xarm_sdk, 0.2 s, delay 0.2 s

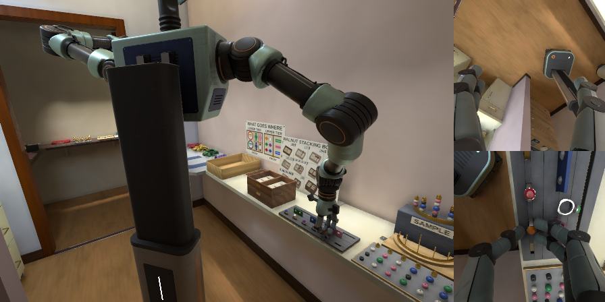R 184 -501 40, 4 -3 -100, 76 -65 5, 12, tips 0 -15 146, 12 14 146, -12 14 146. L 384 488 612, 0 0 -100, 0 -100 0, 126, tips 0 75 145, 12 -74 147, -12 -74 147. Base. Camera -590 -383 569, 91 31 -26, 31 -95 -5
right.set_servo_cartesian([183.5, -500.6, 40.0, 177.0, 0.0, 49.5])
right.set_gripper_position(83)
right.move_thumb(0.0, -15.3, 145.6)
right.move_index(11.5, 14.2, 146.3)
right.move_middle(-11.5, 13.9, 146.4)
left.set_servo_cartesian([384.4, 487.9, 612.3, 180.0, 0.0, 0.0])
left.set_gripper_position(850)
left.move_thumb(0.0, 75.1, 145.4)
left.move_index(11.5, -74.1, 146.5)
left.move_middle(-11.5, -74.1, 146.5)
base.move(0.0, 0.0, 0.0)

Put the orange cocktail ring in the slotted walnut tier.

right.set_servo_cartesian([184.1, -500.7, 37.8, 177.0, 0.1, 49.5])
right.set_gripper_position(44)
right.move_thumb(0.0, -10.3, 145.6)
right.move_index(11.5, 10.2, 146.3)
right.move_middle(-11.5, 9.9, 146.4)
left.set_servo_cartesian([384.6, 487.7, 612.3, 179.9, 0.1, 0.0])
base.move(0.1, 0.0, 0.0)
